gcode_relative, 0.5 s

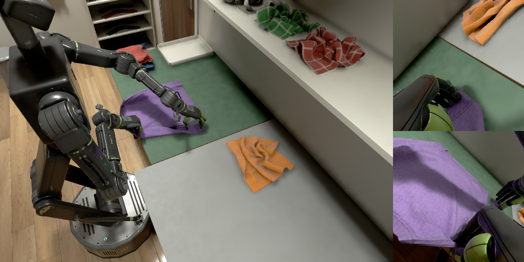R 263 13 828, 10 3 -99, 97 21 10, 0, tips 14 38 125, 19 50 125, 4 48 125, -12 47 122, -28 49 109. L 539 -78 824, 1 0 -100, -97 24 -1, 58, tips 15 -11 125, 21 -84 126, 4 -83 125, -13 -84 121, -28 -86 109. Base. Camera 181 -870 1803, 28 59 -76, 91 -42 0

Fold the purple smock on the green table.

T1 G91 G1 X-0.3 Y0.2 Z0.1
T2 G91 G1 X-0.5 Y0.6 Z-10.3
T2 M100 (thumb) 0.1 -0.1 -1.0
